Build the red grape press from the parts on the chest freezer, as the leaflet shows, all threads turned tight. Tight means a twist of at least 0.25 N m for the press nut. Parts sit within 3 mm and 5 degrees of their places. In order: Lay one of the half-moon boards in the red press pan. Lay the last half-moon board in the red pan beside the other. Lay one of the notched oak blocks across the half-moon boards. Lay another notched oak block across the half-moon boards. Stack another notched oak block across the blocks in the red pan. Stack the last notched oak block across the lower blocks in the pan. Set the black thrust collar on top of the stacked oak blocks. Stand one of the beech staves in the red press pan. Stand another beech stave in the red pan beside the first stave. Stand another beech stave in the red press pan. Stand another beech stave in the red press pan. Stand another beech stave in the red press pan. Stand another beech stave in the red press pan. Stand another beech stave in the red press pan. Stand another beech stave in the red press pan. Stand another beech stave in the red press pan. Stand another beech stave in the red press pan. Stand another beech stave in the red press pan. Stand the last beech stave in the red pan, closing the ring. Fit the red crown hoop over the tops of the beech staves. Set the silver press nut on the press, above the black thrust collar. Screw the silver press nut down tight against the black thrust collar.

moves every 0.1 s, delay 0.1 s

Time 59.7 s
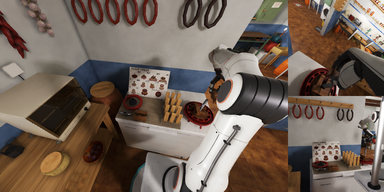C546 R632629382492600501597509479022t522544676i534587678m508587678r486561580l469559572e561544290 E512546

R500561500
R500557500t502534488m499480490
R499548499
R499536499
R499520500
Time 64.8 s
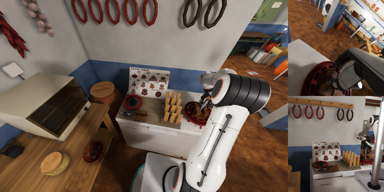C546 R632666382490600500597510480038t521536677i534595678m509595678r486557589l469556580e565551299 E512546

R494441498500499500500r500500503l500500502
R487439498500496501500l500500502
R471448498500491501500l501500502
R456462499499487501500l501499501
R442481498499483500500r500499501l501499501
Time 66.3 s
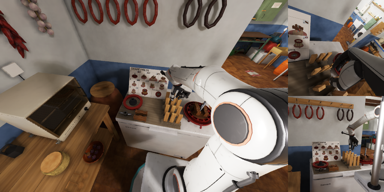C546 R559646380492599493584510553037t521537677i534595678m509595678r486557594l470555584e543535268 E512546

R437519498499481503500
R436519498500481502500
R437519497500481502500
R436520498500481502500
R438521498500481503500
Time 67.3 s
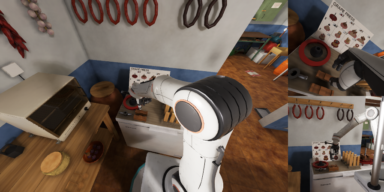C546 R493670379498599487531513594037t521537677i534595678m509595678r486557594l470555584e528540281 E512546

R487522499
R497512499
R500504499500500502500
hold
hold
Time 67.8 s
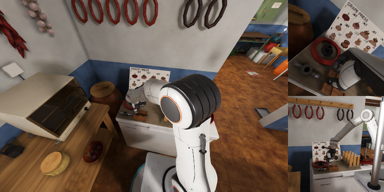C546 R485679378497599486523514596037t521537677i534595678m509595678r486557594l470555584e524543286 E512546

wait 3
R502499500
hold
hold
R500499499
hold
R501503499
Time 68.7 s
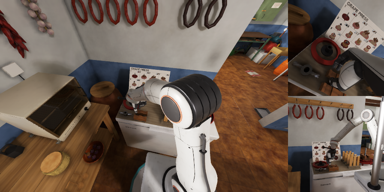C546 R485679379497599486523514596037t521537677i534595678m509595678r486557594l470555584e524543286 E512546

R502509499500499500500
R502514499
R501516500
R501513500500500500500
R501508499
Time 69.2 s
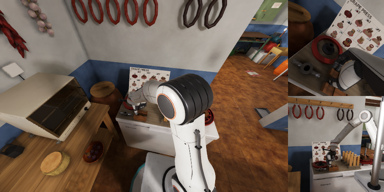C546 R485686379497599485522515596037t521537677i534595678m509595678r486557594l470555584e522545289 E512546

R501503499
hold
hold
hold
Rt500506500i500495500m500495500
R500499499
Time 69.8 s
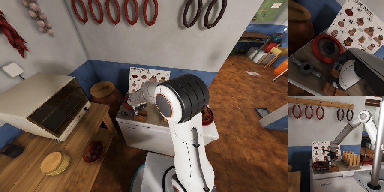C546 R485688379497599486522515596037t521537677i534595678m509595678r486557594l470555584e521546291 E512546

Rt500506500i500495500m500495500
Rt500505500i500495500m500495500
Rt500500499i500495500m500499500
Rt500507498i499497499m500497499r500500499
Rt502521494i498492497m499491496r500501496l500501497
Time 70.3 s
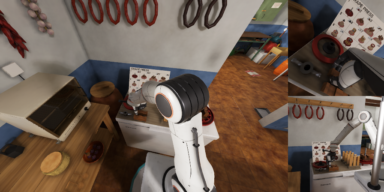C546 R485688379497599486522515596026t521542677i534588679m509590678r486557594l470555584e521546291 E512546

R501499499t504534489i498487495m499485494r500500496l501500496
Rt504536487i498483494m499483492r500500496l501501496
Ri498482494m499482492r500500496l501501496
Rr500500496
Ri497482494r500501496l500501497
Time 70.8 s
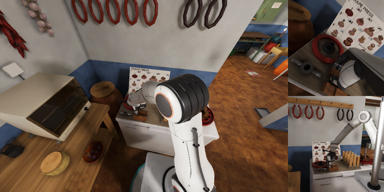C546 R485688379497599486522515596022t521546676i534589678m509589678r486557588l470557579e521546291 E512546

Rr500501496l500501497
R501494499
R501484499r499501496l500501497
R503469499
R508454499
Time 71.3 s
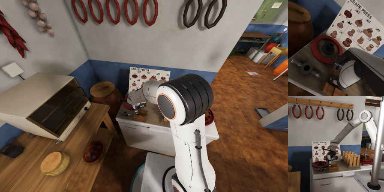C546 R486683378497599486522515596022t521546676i534589678m509589678r486558582l470558574e522545289 E512546

R517445500r500502498l500501498
R528441500500500500500
R539445501500500499500
R548452501500500499500r499502499
R555459502500500499500
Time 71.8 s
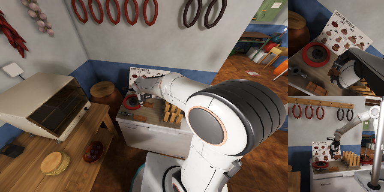C546 R499655379497599487522513597022t521546676i534589678m509589678r486560580l469559572e534537273 E512546

R560466502
R564470502501500499500
R565474502
R564475501501501499500
R565475502501501498500
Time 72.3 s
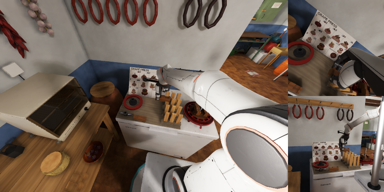C546 R531639381497599489522512597022t521546676i534589678m509589678r485561579l469560572e543534260 E512546

R564476502501500498500
R565476502501500498500
R565475502
R565476502501500498500
R564477502
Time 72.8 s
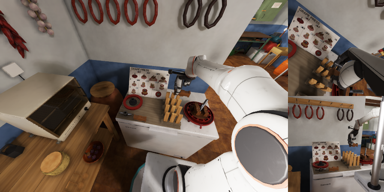C546 R565626383497600491522510597022t521546676i534589678m509589678r485561579l469560572e544534256 E512546

R565478502501500498500
R565483502
R566489502502501499500
R562502502
R553520501
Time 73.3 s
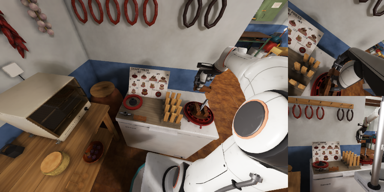C546 R601617384497600494522507597022t521546676i534589678m509589678r485561579l469560572e550535264 E512546

R539539501501500498500
R523555501
R509561500
R501561499
R499550499
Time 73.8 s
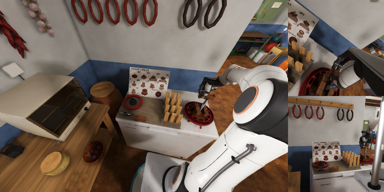C546 R616643385498600494522507597022t521546676i534589678m509589678r485561579l469560572e559539275 E512546

R498535499
R498520499
hold
R498500499
hold
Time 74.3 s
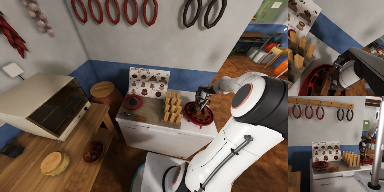C546 R616657385499600494522506597022t521546676i534589678m509589678r485561579l469560572e563541280 E512546

hold
hold
hold
R498499499
hold
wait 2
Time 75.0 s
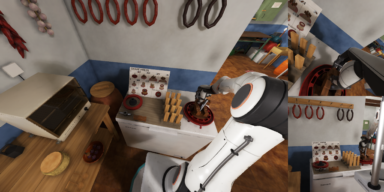C546 R615657385499600494522506597022t521546676i534589678m509589678r485561579l469560572e562541280 E512546

R499499498
R498501496499500500500
R498502495
R498502495499500500500
R499501497
hold
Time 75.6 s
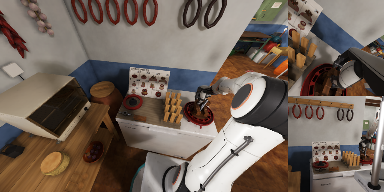C546 R614658384499600493522507597022t521546676i534589678m509589678r485561579l469560572e562541280 E512546

R499501499
R499501499
R500503499
R500504499
R500505499
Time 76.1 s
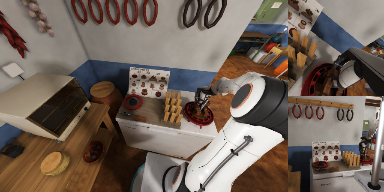C546 R614659384499600493522507597022t521546676i534589678m509589678r485561579l469560572e562541280 E512546

R500503499
R500503499
R500502499
R499502499
R499502499
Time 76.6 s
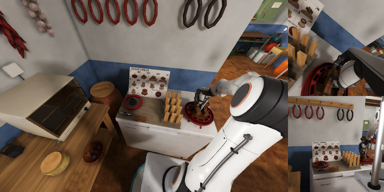C546 R614661383499600493522507597022t521546676i534589678m509589678r485561579l469560572e563541281 E512546

R500503499
R500503499
R500503499
hold
R500499499
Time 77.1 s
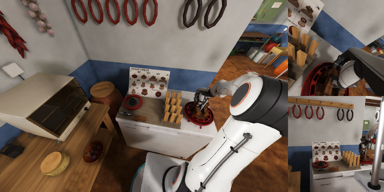C546 R614663384499600493522507597022t521546676i534589678m509589678r485561579l469560572e563542282 E512546

Rt504533488i497481493m499481492
hold
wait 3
R499499499t503528490i497484495m499484493
R499498499t501512497i499493498m499493497
Rt500499500i500501500m500501500
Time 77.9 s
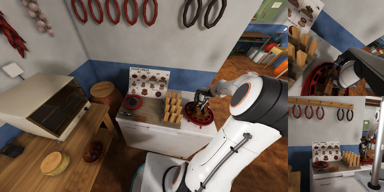C546 R614663384499600493522507597022t521546676i534588678m509589678r485561579l469560572e563542282 E512546

Rt500499500
Rt500499500i500502500m500502500
Rt500499500i500502500m500502500
Rt500496500i500504500m500504500r500500501l500500501
R500498499t500494500i500505500m500504500r500500504l500499502
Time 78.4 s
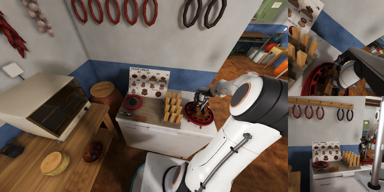C546 R614663384499600493522507597028t521543677i534591678m509592678r485561579l469560572e563542282 E512546

R500490499i500503500r501496508l501497507
R499478498r500498505l502495507
R494463498r500496506l501498507
R487454497r500498505
R471456495499500500500l500501504
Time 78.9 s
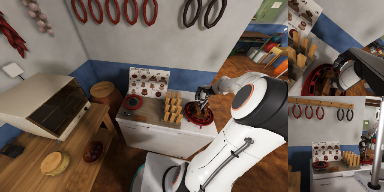C546 R613654383499600493522507597037t521537677i534595678m509596678r486558587l469555580e560540278 E512546

R455465493r500500503
R444482491498500501500r500501502l501500502
R438496490r500501502
R435507490
R434512490r500500501
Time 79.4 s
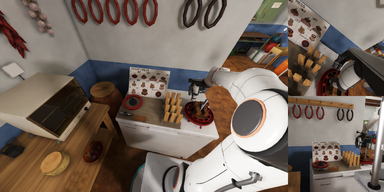C546 R590639380499600492523508597037t521537677i534595678m509596678r486557593l470556584e549535264 E512546

R436516491498500502500
R436518491
R437518491
R437518490499499502500
R437518490
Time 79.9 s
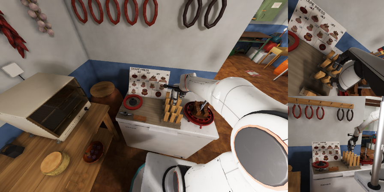C546 R555648375499600490523510597037t521537677i534595678m509596678r486557594l470556584e544534256 E512546

R437518490
R436518490499500502500
R437518490498500502500
R437519491
R438520491
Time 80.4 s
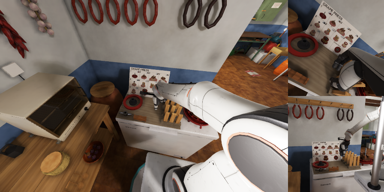C546 R521657370499599489523511597037t521537677i534595678m509596678r486557594l470556584e542534260 E512546

R440522490499499502500
R441525490498499502500
R449528492
R457532493499500502500
R473528496
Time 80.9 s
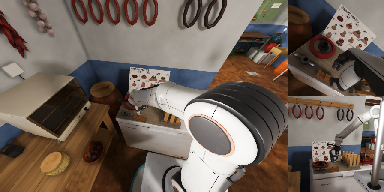C546 R490670365499599487522513597037t521537677i534595678m509596678r486557594l470556584e531537272 E512546

R488522498
R498511499
R501503499
hold
hold
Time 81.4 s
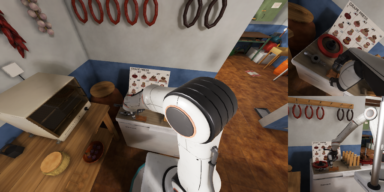C546 R482680364498599486522514597037t521537677i534595678m509596678r486557594l470556584e525540279 E512546

hold
hold
R502499500
R503499500
hold
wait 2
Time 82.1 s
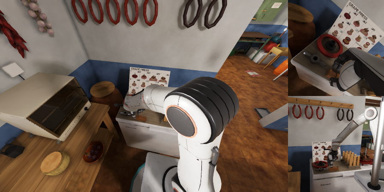C546 R482680364497599487522514597037t521537677i534595678m509596678r486557594l470556584e525540279 E512546

R501506500499500500500
R502512500
R502516500
R501515499
R501512499500501500500
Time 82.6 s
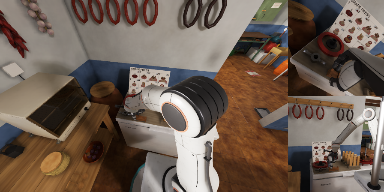C546 R483685365498599485522515596037t521537677i534595678m509596678r486557594l470556584e523542281 E512546

R500506499
hold
hold
hold
Rt500505500i500495500m500494500
hold
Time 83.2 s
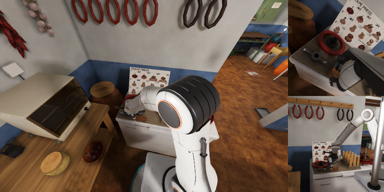C546 R483688364498599485523515596037t521537677i534595678m509596678r486557594l470556584e522543284 E512546

Rt500505500i500494500m500494500
Rt500504500i500494500m500494499
Rt500504500i500494500m500498499
Rt500501499i500499499m500498499
Rt502514496i499494498m499493497r500501498l500500499
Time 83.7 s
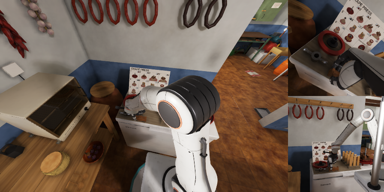C546 R483688365498599485523515596026t521541677i534588679m509589678r486557594l470556584e522543284 E512546

Rt503527491i498488496m499487495r500500496l500500496
Rt504536487i497483494m499483493r500500496l501501496
Rr500500496l501501496
Ri497482494m499483493r500500496l501501497
Rr500501496l501501497
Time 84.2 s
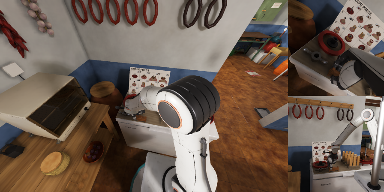C546 R483688365498599485523515596022t521544676i534587678m509588678r486557589l470557580e522543284 E512546

Rr500501496l500501497
Rr500501496l500501497
hold
R501494499r499501496l500501497
R502485499
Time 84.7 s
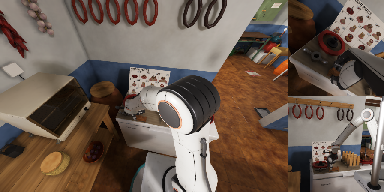C546 R483688365498599485523515596022t521545676i534587678m509588678r486558583l470558575e522543284 E512546

R505471500500502500500
R510457499500505500500t503533488r500502499l500500499
R518449499500510500500
R529448499500517500500
R539453499500523500500
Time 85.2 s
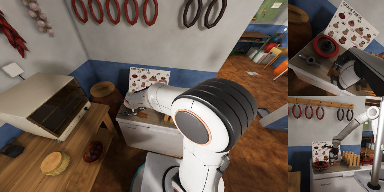C546 R487671365496599487531514594022t521545676i534587678m509588678r486560580l469559573e529538273 E512546

R547460499500527499500
R551469499499530499500
R555475499499533499500
R558480498499534498500
R558482499500534498500
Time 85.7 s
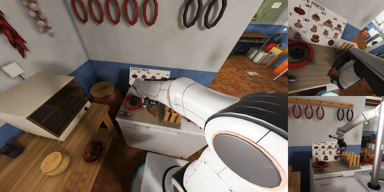C546 R510651364489599491573514567022t521545676i534587678m509588678r486560580l469559573e539535262 E512546

R557484499500534498500
R558484499499534497500
R557484499498534497500
R558484499499535498500
R558485499499534498500
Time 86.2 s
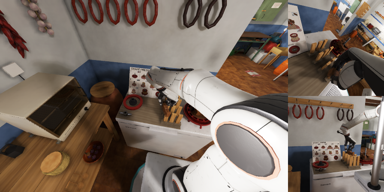C546 R540642364487599499599513510022t521545676i534587678m509588678r486560580l469559573e541535264 E512546

R558485498499534497500
R556485498498534497500
R557484499498535498500
R557485499499534498500
R557485499499534498500
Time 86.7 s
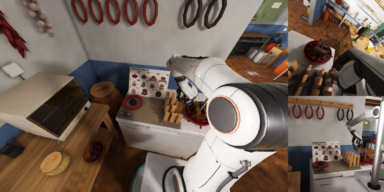C546 R571633364490599505585512448022t521545676i534587678m509588678r486560580l469559573e544537274 E512546

R557484499498534498500
R557485499498534498500
R557488499499534499500
R558491499499535499500
R557499499498534499500
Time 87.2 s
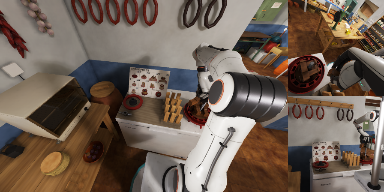C546 R601625365496600508537509408022t521545676i534587678m509588678r486560580l469559573e555544290 E512546

R555511499499533499500
R549527499499529499500
R537542498500521500500
R522552499500513499500
R511555499500506499500
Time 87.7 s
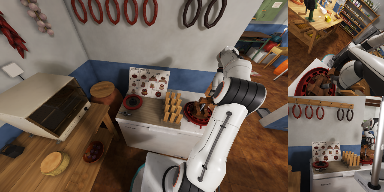C546 R627635365500600506483506402022t521545676i534587678m509588678r486560580l469559573e574559305 E512546

R502546499501502499500
R500533499
R500518499
R500507499
hold
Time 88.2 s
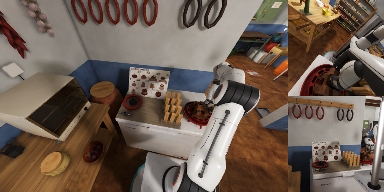C546 R630656365501600506477506403022t521545676i534587678m509588678r486560580l469559573e578565309 E512546

R499499499
hold
hold
hold
R498499498
hold
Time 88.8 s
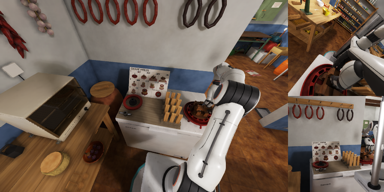C546 R630657365501600506478506403022t521545676i534587678m509588678r486560580l469559573e578564309 E512546

hold
hold
R500500500
R500502501501500501500
R500503502
R501503500
